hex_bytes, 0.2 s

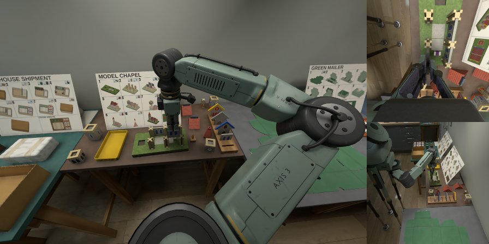R -43 357 359, -1 100 0, -15 0 99, 6. Base. Head -5 43. Camera 1345, 0 68 73, 100 0 0

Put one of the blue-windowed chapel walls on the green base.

8007FD85D800800800FF1800800800800800
